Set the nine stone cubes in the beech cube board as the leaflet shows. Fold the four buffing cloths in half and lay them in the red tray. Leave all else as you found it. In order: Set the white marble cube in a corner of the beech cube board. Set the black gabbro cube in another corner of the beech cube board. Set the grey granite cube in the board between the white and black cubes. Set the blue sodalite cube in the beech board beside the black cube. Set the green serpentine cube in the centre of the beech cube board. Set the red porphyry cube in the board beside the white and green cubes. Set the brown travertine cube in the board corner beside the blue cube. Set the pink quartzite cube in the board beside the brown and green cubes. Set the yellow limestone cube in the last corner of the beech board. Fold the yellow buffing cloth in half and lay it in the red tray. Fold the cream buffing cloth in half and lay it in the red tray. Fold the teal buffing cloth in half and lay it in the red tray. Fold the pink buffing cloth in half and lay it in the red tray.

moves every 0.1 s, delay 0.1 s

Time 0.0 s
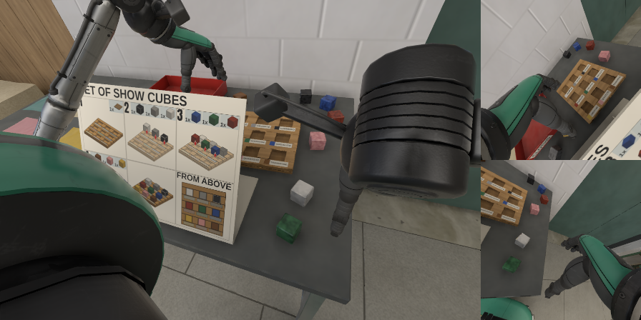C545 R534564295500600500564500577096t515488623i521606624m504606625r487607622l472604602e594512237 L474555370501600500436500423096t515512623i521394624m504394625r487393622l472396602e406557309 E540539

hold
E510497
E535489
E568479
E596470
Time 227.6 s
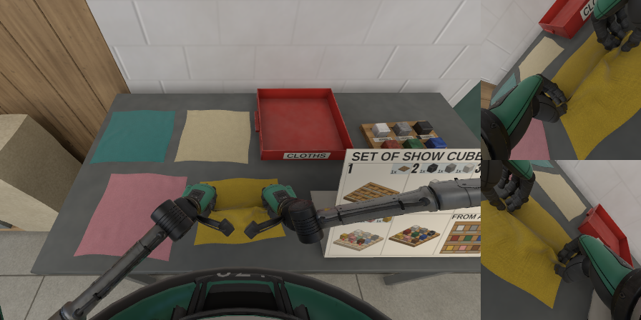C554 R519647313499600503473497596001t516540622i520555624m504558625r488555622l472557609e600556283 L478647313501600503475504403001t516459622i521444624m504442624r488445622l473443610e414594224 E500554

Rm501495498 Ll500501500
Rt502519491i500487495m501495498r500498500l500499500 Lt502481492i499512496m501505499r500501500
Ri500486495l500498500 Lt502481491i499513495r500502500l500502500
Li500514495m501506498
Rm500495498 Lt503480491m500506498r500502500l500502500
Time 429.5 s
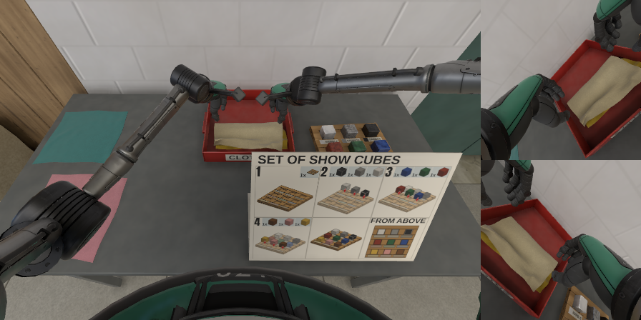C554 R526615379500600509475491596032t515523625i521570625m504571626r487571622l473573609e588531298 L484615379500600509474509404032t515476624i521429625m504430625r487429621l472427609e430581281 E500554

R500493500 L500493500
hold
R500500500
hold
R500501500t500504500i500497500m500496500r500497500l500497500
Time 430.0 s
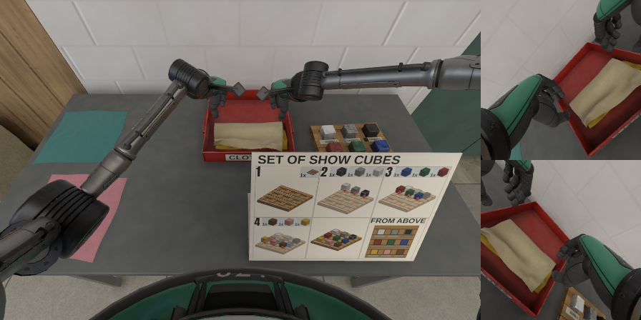C554 R526612379500599510475490596032t515523625i521570625m504571626r487571622l473573609e589530298 L484612379500599510474510404032t515476624i521429625m504430625r487429621l472427609e430581281 E500554

R499505504t500506500i500495500m500494500r500494500l500495500
R499509508500500501500t500506500m500494500l500495500
R498514511t500505500i500495500m500494500r500494500l500495500e487505506
R497517513t500505500i500495500m500494500r500494500l500495500e484508507
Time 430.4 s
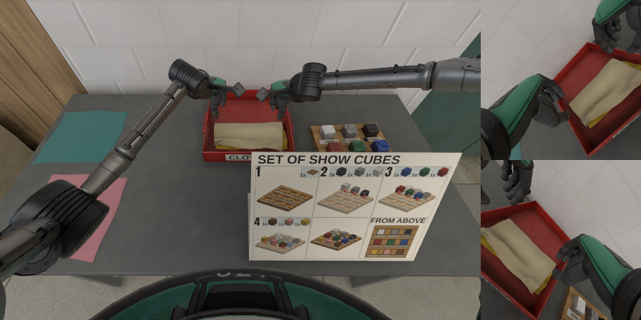C554 R526614381500599510475490596022t515528625i521566625m504565626r487566622l472568609e587531298 L484612379500599510474510404032t515476624i521429625m504430625r487429621l472427609e430581282 E500554

R497518514500499500500t500504500i500495500m500494500r500494500l500495500
R498520512499499501500t500505500i500495500m500494500r500494500l500495500
R499519511t500501500i500499500m500499500l500495500
R498520509t501508498i499496499m500497499
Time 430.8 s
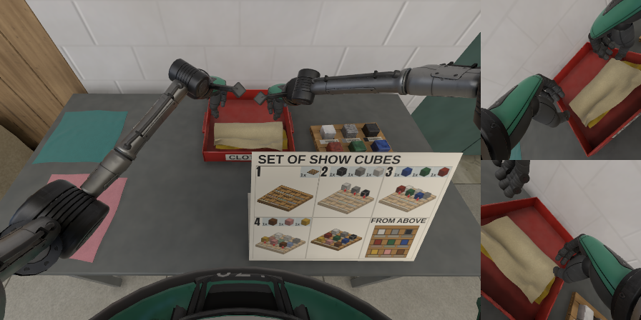C554 R525621386499600509474491596012t515533625i521560625m504559626r487560622l472563609e580536301 L484612379500600510474510404032t515476624i521429625m504430625r487429621l472427609e430581281 E500554

R497520508500500500500t500502500i500497500m500499500
R498521507t500507498i500496499m500497499
R498521506500500501500t501515494i500492497m500495498
R498520505t500499501i500500501m500501500
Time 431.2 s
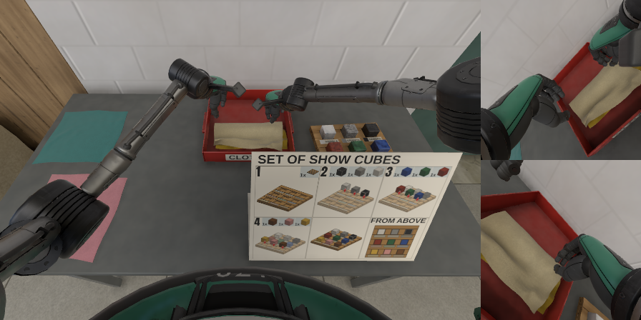C554 R524631390498600509474491596002t515539624i521556625m504556625r487557622l472559609e573543302 L484612379500599510474510404032t515476624i521429625m504430625r487429621l472427609e430581281 E500554

R499516503i500502501m500502501
R499511502m500503501
R500506501e492502501
Rt500499500e496498501
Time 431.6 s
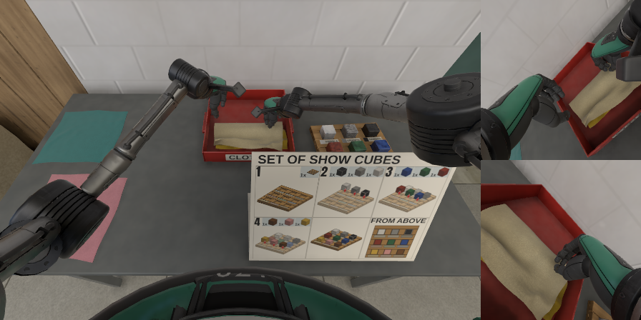C554 R523639392497600509474491596003t515538625i521556625m504556625r487557622l472559609e568548302 L484612379500600510474510404032t515476624i521429625m504430625r487429621l472427609e430581281 E500554

hold
hold
R500501500
R500503501
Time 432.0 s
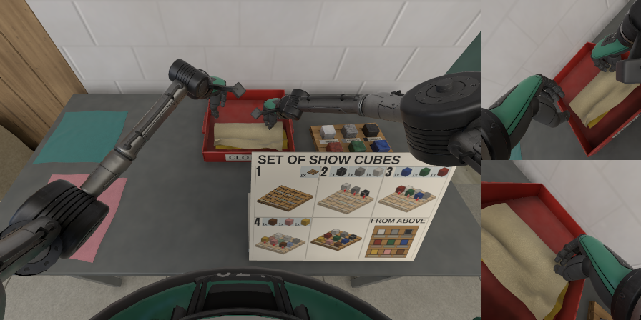C554 R523639392497600509474491596004t515537625i521556625m504556625r487557622l472559609e567548302 L484612379500600510474510404032t515476624i521429625m504430625r487429621l472427609e430581281 E500554

R499504501499500499500
R499505500
R500505500
R501503500
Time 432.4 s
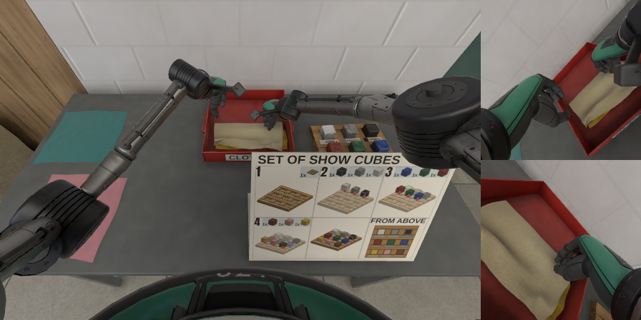C554 R523642392498600508474492596004t515537625i521556625m504556625r487557622l472559609e565550302 L484612379500600510474510404032t515476624i521429625m504430625r487429621l472427609e430581281 E500554

R500501500
hold
hold
R500500501
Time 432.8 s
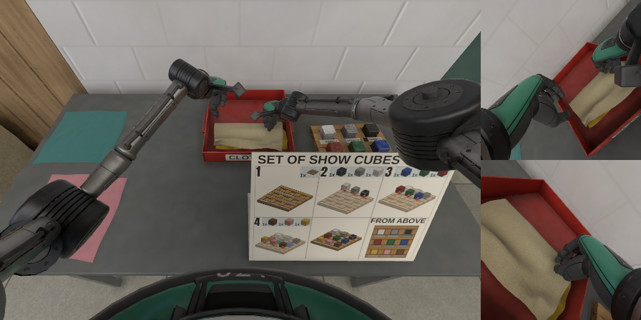C554 R523642392498600508474492596004t515537625i521556625m504556625r487557622l472559609e564551302 L484612379500600510474510404032t515476624i521429625m504430625r487429621l472427609e430581281 E500554

R500501501
R499502502e498507497
R499501503501499500500e499508497
R500501504
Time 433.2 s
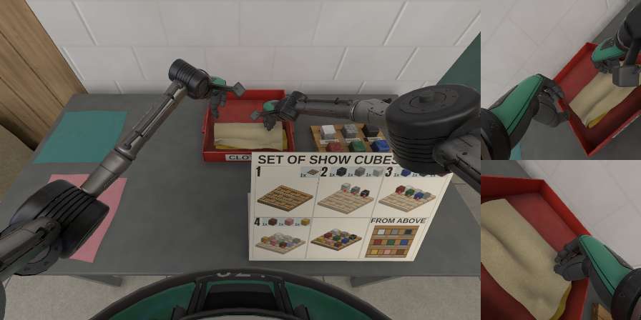C554 R523643393498600508474492596004t515537625i521556625m504556625r487557622l472559609e563552301 L484612379500600510474510404032t515476624i521429625m504430625r487429621l472427609e430581281 E500554

R500499505
R500500504
R500500503
hold
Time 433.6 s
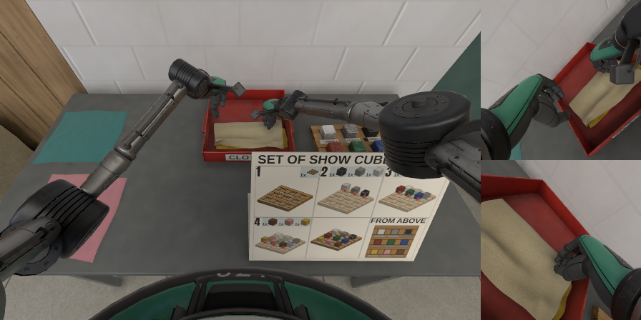C554 R523643395498600509474491596004t515537625i521556625m504556625r487557622l472559609e561554301 L484612379500600510474510404032t515476624i521429625m504430625r487429621l472427609e430581281 E500554

hold
hold
R501495500
R501491500
R500489500
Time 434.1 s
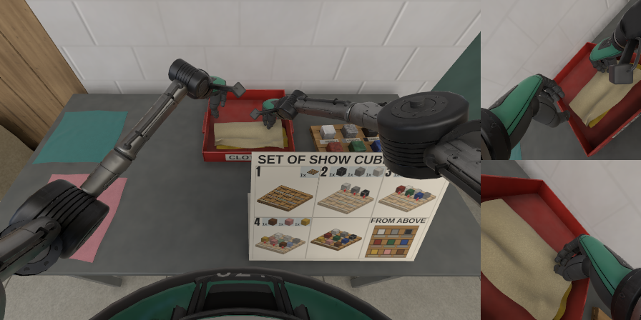C554 R523642395498600509474491596004t515537625i521556625m504556625r487557622l472559609e561554301 L484612379500600510474510404032t515476624i521429625m504430625r487429621l472427609e430581281 E500554

R500490500
hold
hold
hold
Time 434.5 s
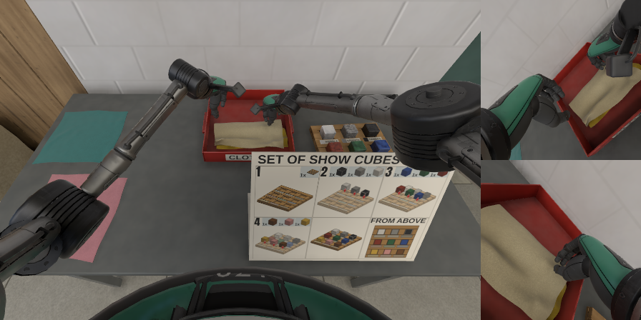C554 R523638395498600509474491596004t515537625i521556625m504556625r487557622l472559609e564551302 L484612379500600510474510404032t515476624i521429625m504430625r487429621l472427609e430581281 E500554

R500499500
R500499499t500497500i500503500m500502500r500503500l500503500
R501498497499501500500t500492500i500508500m500508500r500508500l500508500
R502498495t500487500i500513500m500513500r500512500l499513500
R502497493499500500500t500483500i500517500m500515500r500515500l499515500
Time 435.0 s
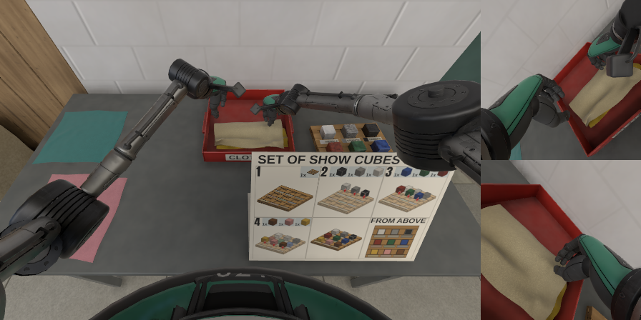C554 R523638395498600509474491596007t515536625i521558625m504558625r487558622l472560609e565550302 L484612379500600510474510404032t515476624i521429625m504430625r487429621l472427609e430581281 E500554

R502496492499500500500t500482500i500518500m500516500r500517500l500513500
R502496492498500500500t500482500i500518500m500518500r501513500l500518500
R501497492t500482500i500517500m500519500r500519500l501517498
R501497492498500499500t500482500i500517500m500519500r500518500l501516496
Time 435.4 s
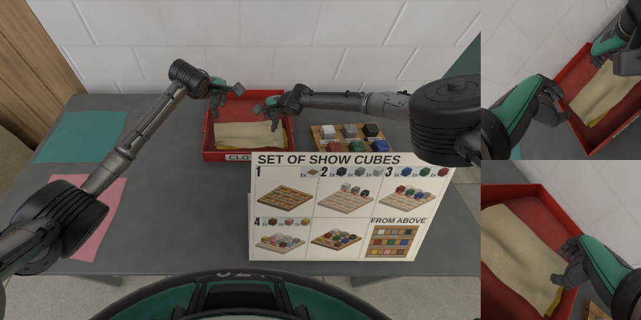C554 R524637391498600506474493596052t515514625i521581625m504580625r487579622l471582610e569548302 L484612379500600510474510404032t515476624i521429625m504430625r487429621l472427609e430581281 E500554

R502497492498500499500t500482499i500516500m500518500r500517499l501510496
R502498493498500500500t500486498i500511500m500514500r500513499l500513494e505493501
R501498493498500500500i500507498l500508496
R501498493r500506500l500505497
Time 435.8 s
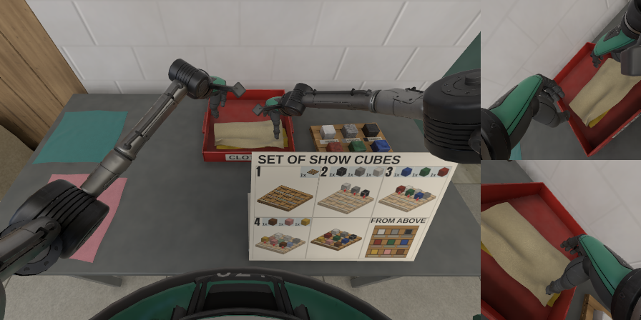C554 R525636388499600504474496597096t515491624i521603625m504603626r488601622l472599605e572545302 L484612379500600510474510404032t515476624i521429625m504430625r487429621l472427609e430581281 E500554

R501498494498500499500
R501499495r500502500
R501499495498500500500
R501499495498500500500
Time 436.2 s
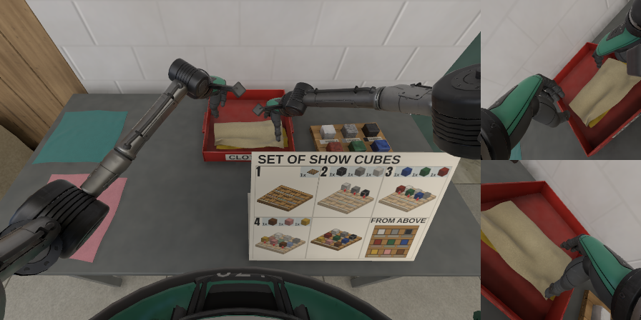C554 R525635386500600502474498597096t515488623i521601626m504606626r487607622l473602603e574544302 L484612379500600510474510404032t515476624i521429625m504430625r487429621l472427609e430581281 E500554

R501499496498500500500
R501499497
R501499497498501499500
R500499497
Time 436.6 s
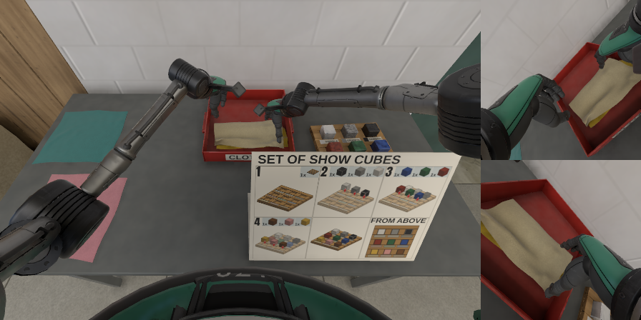C554 R525635384500600499474501597096t515488623i521601626m504606626r487607622l473602604e575543301 L484612379500600510474510404032t515476624i521429625m504430625r487429621l472427609e430581281 E500554

R500499498498500500500
hold
R500500499498500499500
hold
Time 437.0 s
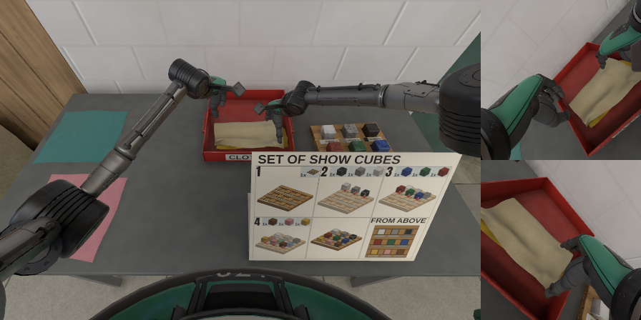C554 R526635383500600496475504597096t515488623i521601626m504606626r487607622l473602604e575543302 L484612379500600510474510404032t515476624i521429625m504430625r487429621l472427609e430581281 E500554

R500501500
R500503500
R500505500
R500505500
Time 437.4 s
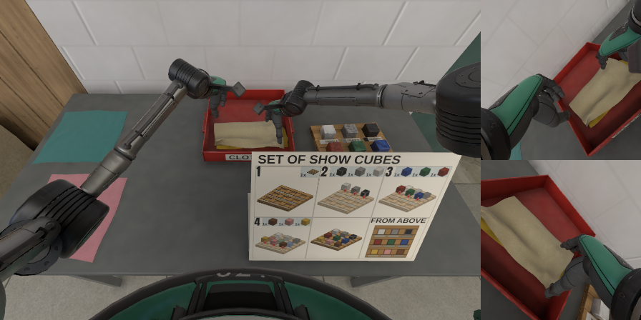C554 R526635383501600495475505597096t515488623i521601626m504606626r487607622l473602604e574543302 L484612379500600510474510404032t515476624i521429625m504430625r487429621l472427609e430581281 E500554

R500504500
hold
hold
hold
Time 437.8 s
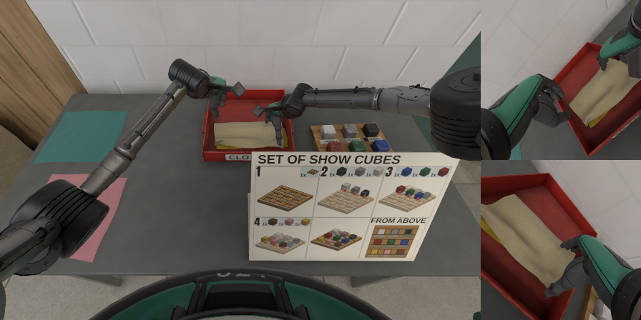C554 R526637383501600495475505597096t515488623i521601626m504606626r487607622l473602604e573544302 L484612379500600510474510404032t515476624i521429625m504430625r487429621l472427609e430581281 E500554

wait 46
R500501499
R500503499
R500505500
R500506500
R499506500500499500500
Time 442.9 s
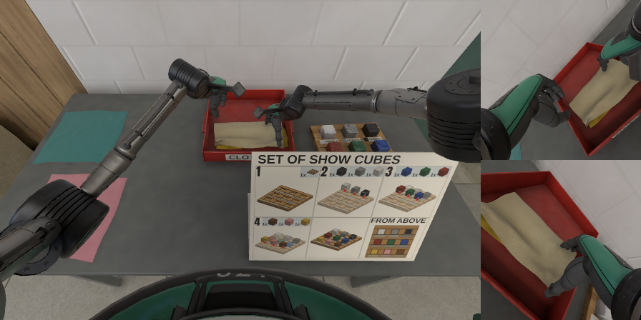C554 R526639383501600495475505597096t515488623i521601626m504606626r487607622l473602604e573545302 L484612379500600510474510404032t515476624i521429625m504430625r487429621l472427609e430581281 E500554

R499505501
R500504502
R500503503
R500502505
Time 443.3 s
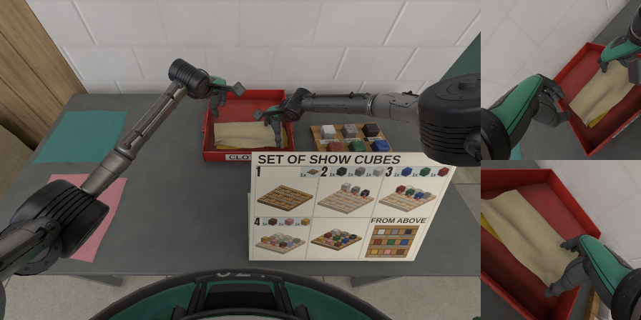C554 R526641383501600495474505596096t515488623i521601626m504606626r487607622l473602604e571547301 L484612379500600510474510404032t515476624i521429625m504430625r487429621l472427609e430581281 E500554

R500501506
R500500505
R500499503
hold
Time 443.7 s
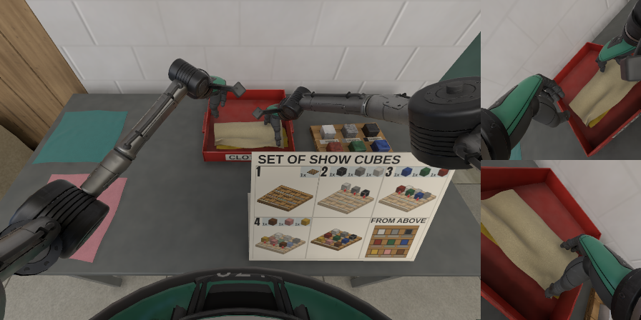C554 R526642385501600495474505596096t515488623i521601626m504606626r487607622l473602604e569549301 L484612379500600510474510404032t515476624i521429625m504430625r487429621l472427609e430581281 E500554

hold
hold
hold
hold
hold
hold
R500500500
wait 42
R500499498
R501499496
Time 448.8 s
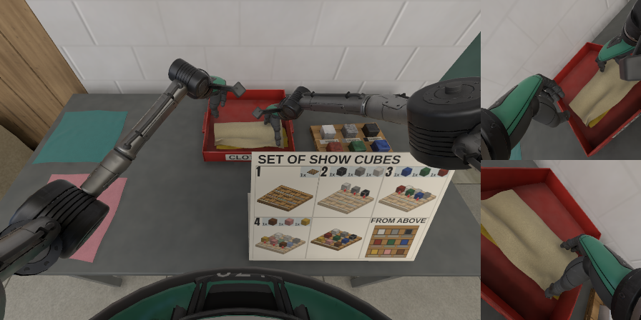C554 R526642386501600495474505596096t515488623i521601626m504606626r487607622l473602604e569549301 L484612379500600510474510404032t515476624i521429625m504430625r487429621l472427609e430581281 E500554

R501500496
R500500497
R500501498
R500503499
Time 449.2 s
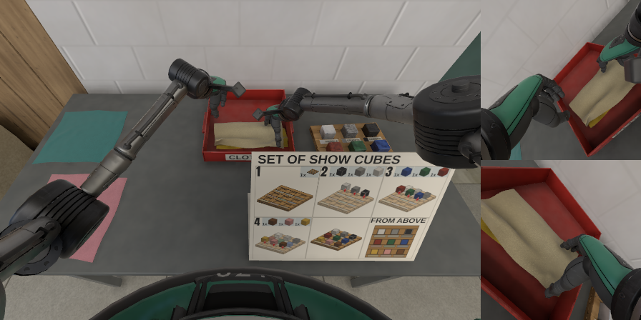C554 R526642384501600495474505597096t515488623i521601626m504606626r487607622l473602604e570548301 L484612379500600510474510404032t515476624i521429625m504430625r487429621l472427609e430581281 E500554

R500503501
R499501503
R500500505
R500500505
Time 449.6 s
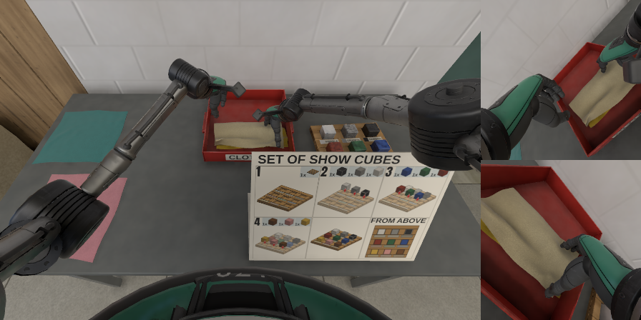C554 R526643385501600495474505596096t515488623i521601626m504606626r487607622l473602604e569549301 L484612379500600510474510404032t515476624i521429625m504430625r487429621l472427609e430581281 E500554

R500499505
R500499504
R500500502
hold
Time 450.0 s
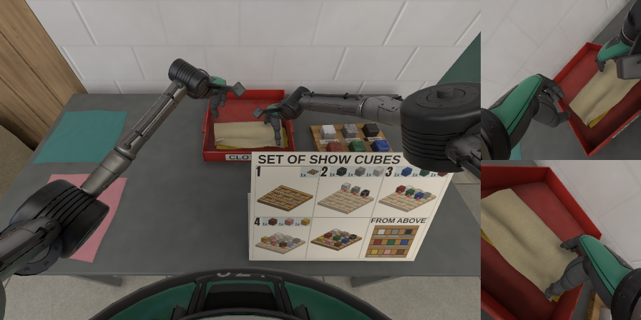C554 R526643387501600495474505596096t515488623i521601626m504606626r487607622l473602604e567551301 L484612379500600510474510404032t515476624i521429625m504430625r487429621l472427609e430581281 E500554

hold
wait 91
R500497500
R500495499
R500495498499500500500
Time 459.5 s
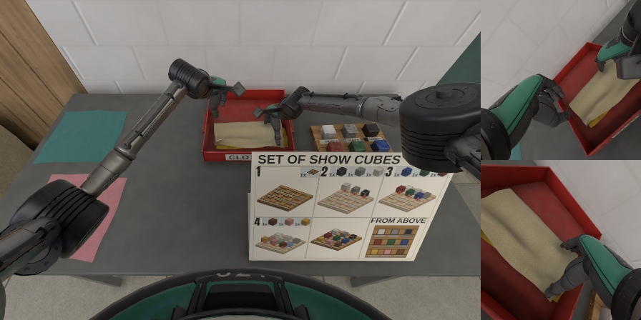C554 R526642387501600495474505597096t515488623i521601626m504606626r487607622l473602604e567551301 L484612379500600510474510404032t515476624i521429625m504430625r487429621l472427609e430581281 E500554

R499496497
R499497496499500500500e502493502
R500499494e503493502
R500501495499500500500e502498500
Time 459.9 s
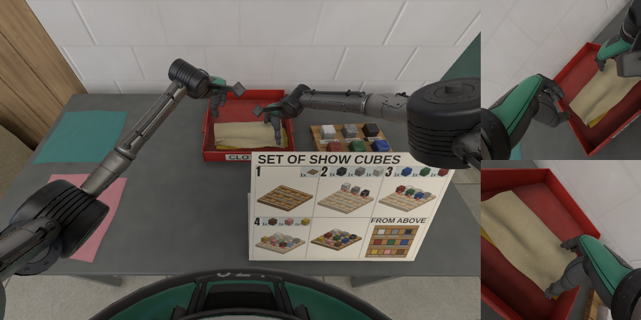C554 R526641386501600494474506596096t515488623i521601626m504606626r487607622l473602604e568548302 L484612379500600510474510404032t515476624i521429625m504430625r487429621l472427609e430581281 E500554

R500502498
R500504499
R500506500
R500505502
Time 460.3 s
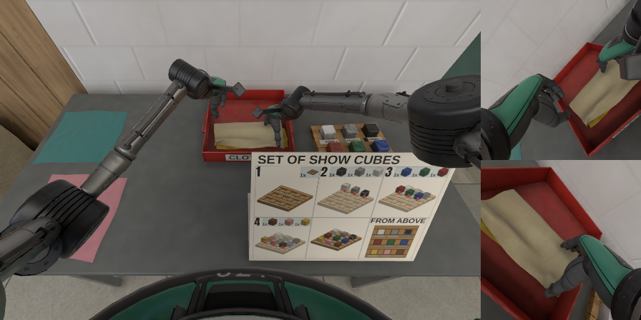C554 R526642385501600493474507596096t515488623i521601626m504606626r487607622l473602604e569549302 L484612379500599510474510404032t515476624i521429625m504430625r487429621l472427609e430581281 E500554

R499502504
R499500505i500505498
R500500505
R500500504
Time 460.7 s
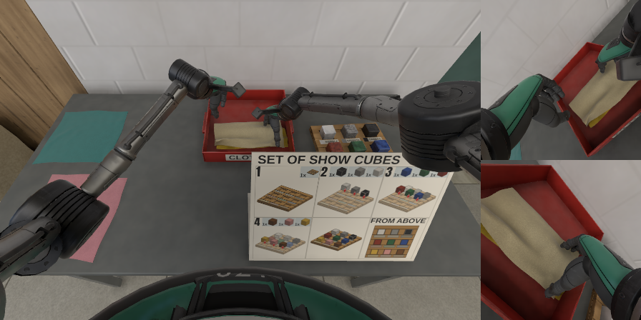C554 R526643386501600493474507596096t515488623i521601626m504606626r487607622l473602604e566551301 L484612379500600510474510404032t515476624i521429625m504430625r487429621l472427609e430581281 E500554

R500500503
hold
Ri500504499
hold
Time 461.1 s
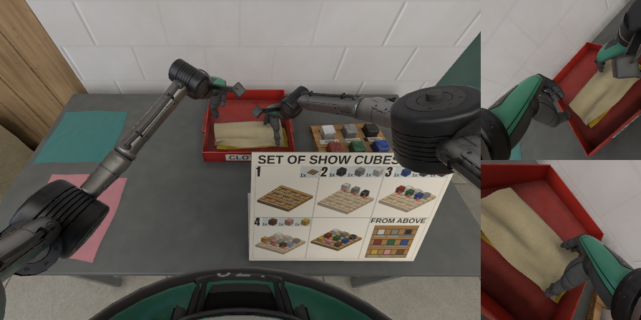C554 R526644387501600493474507596096t515488623i521602625m504606626r487607622l473602604e564552301 L484612379500600510474510404032t515476624i521429625m504430625r487429621l472427609e430581281 E500554

hold
hold
hold
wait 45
R500500501
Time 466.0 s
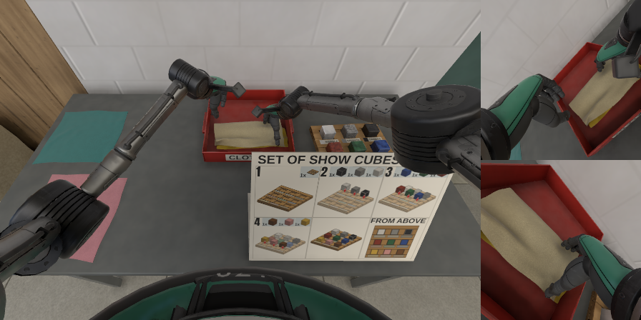C554 R526643387501600493474507596096t515488623i521605624m504606626r487607622l473602604e564552301 L484612379500600510474510404032t515476624i521429625m504430625r487429621l472427609e430581281 E500554

R500500502499500499500
R500500503
R500500503
R500500503
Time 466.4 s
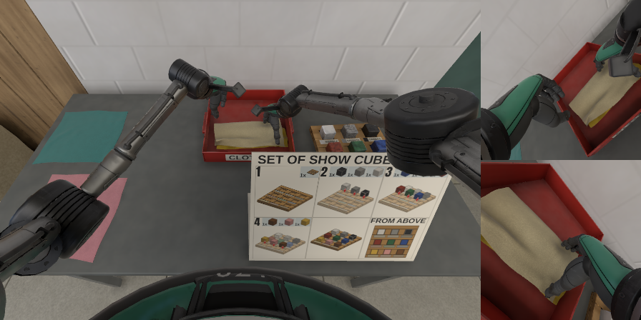C554 R526644388502600492475508596096t515488623i521605624m504606626r487607622l473602604e562553301 L484612379500600510474510404032t515476624i521429625m504430625r487429621l472427609e430581281 E500554

R500500504
R500500503
R500500502
hold
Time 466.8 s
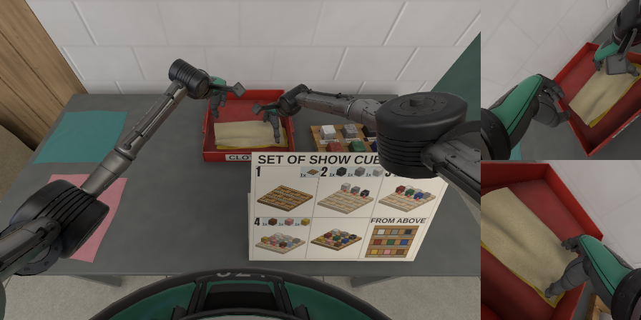C554 R526644390502600492475508596096t515488623i521605624m504606626r487607622l473602604e560554301 L484612379500599510474510404032t515476624i521429625m504430625r487429621l472427609e430581281 E500554

hold
R500500500m500501499
hold
hold
hold
Rm500500501
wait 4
Rm500499500
hold
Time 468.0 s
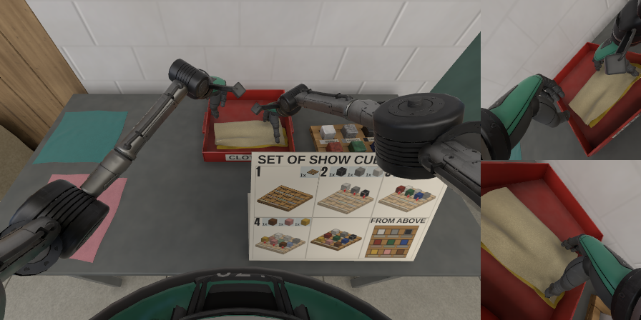C554 R526644390502600492475508596096t515488623i521606624m504607626r487607622l473602604e559554301 L484612379500599510474510404032t515476624i521429625m504430625r487429621l472427609e430581281 E500554

hold
Rm500500499
hold
hold
hold
Rm500500501
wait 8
Rm500500499
hold
hold
hold
Rm500500501
hold
hold
hold
hold
hold
hold
hold
Rm500501499
hold
hold
hold
Rm500500501
hold
hold
Rm500499500l499502499
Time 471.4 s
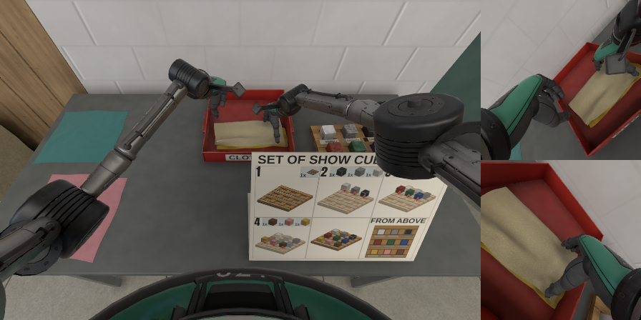C554 R526644390502600492475508596096t515488623i521606624m504607626r487607622l473602603e559555301 L484612379500600510474510404032t515476624i521429625m504430625r487429621l472427609e430581281 E500554

hold
hold
hold
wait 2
R499500502
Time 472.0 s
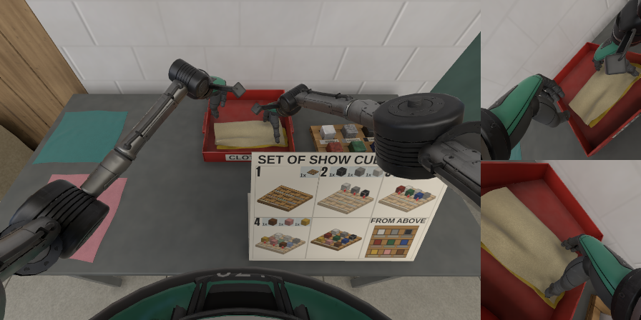C554 R526644390502600492475508596096t515488623i521606624m504606625r487607622l472604602e559554301 L484612379500600510474510404032t515476624i521429625m504430625r487429621l472427609e430581281 E500554

R499500504500499501500
R499498503
R501495502
R501492501
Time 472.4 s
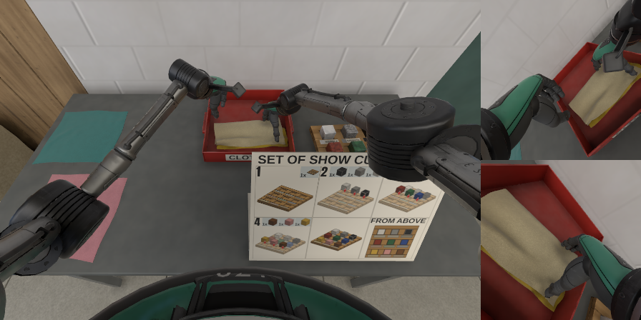C554 R526643391502600492474508596096t515488623i521606624m504606625r487607622l472604602e557556301 L484612379500600510474510404032t515476624i521429625m504430625r487429621l472427609e430581281 E500554

R501492500
R500492499
R500492499
R501492498
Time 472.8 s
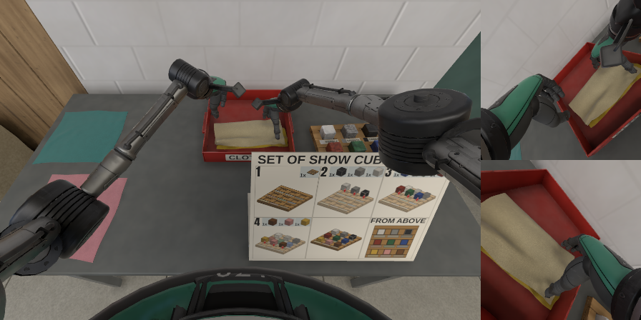C554 R525640391502600492474508596096t515488623i521606624m504606625r487607622l472604602e560553301 L484612379500600510474510404032t515476624i521429625m504430625r487429621l472427609e430581281 E500554

R500493497
R500494498
R500496498
hold
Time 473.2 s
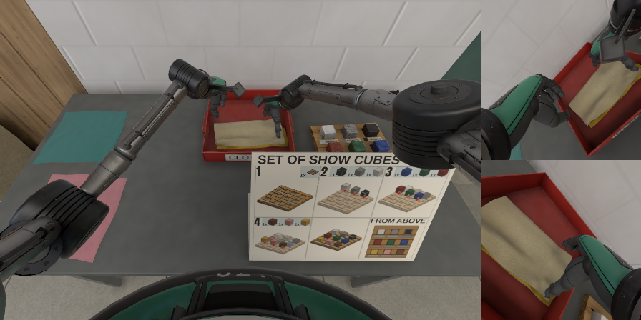C554 R526637390502600492474508596096t515488623i521606624m504606625r487607622l472604602e564550302 L484612379500600510474510404032t515476624i521429625m504430625r487429621l472427609e430581281 E500554

hold
hold
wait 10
R500494498502501500500t500509501i500493501m500496500r500495500l500497502
R501489495503501500500t500514501i500487501m500490500r500490500l501493504
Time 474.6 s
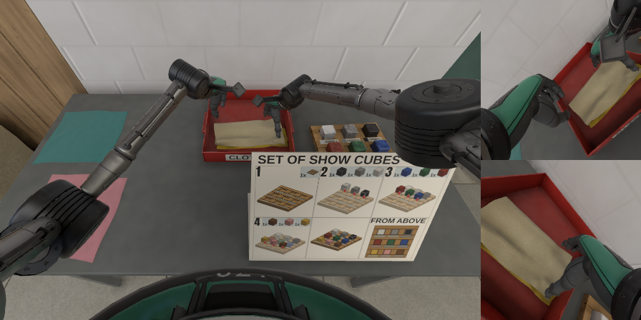C554 R526637390502600492474508596096t515488623i521606624m504606625r487607622l472604602e564550302 L484612379500600510474510404032t515476624i521429625m504430625r487429621l472427609e430581281 E500554

R501485493503500500500t500515501i500486501m500488500r500488500l501491504e518479502
R501482492503500500500t500513500i500489500m500488500r500488500l501491504
R501481491504500500500t500513500i500489500m500488500r500488500l500493503
R500481490504500501500t500514500i500489500m500488500r500488500l500491502
